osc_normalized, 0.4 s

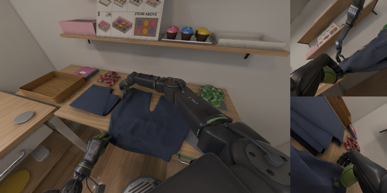R 731 -166 878, 23 -21 -95, 77 63 5, 48, tips 15 15 124, 21 78 125, 4 78 125, -13 79 122, -27 81 109. L 388 41 872, 59 -52 -61, -46 41 -79, 0, tips 15 -39 125, 21 -53 126, 4 -50 125, -13 -47 122, -27 -49 109. Base. Head -26 43. Camera 98 -35 1401, 66 -32 -68, -43 -90 0

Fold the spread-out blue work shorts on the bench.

[0.000, 0.000, 0.000, 0.000, 0.000, 0.000, 0.28, 0.001, 0.042, 0.000, 0.000, -0.050, 0.000, 0.000, -0.045, 0.000, 0.000, -0.054, 0.000, 0.003, -0.046, 0.003, 0.000, 0.000, 0.000, 0.000, 0.000, 0.000, 1.00, 0.000, 0.000, 0.000, 0.000, 0.000, 0.000, 0.000, 0.000, 0.000, 0.000, 0.000, 0.000, 0.000, 0.000, 0.000, 0.000, 0.000, 0.000, 0.000, 0.000]
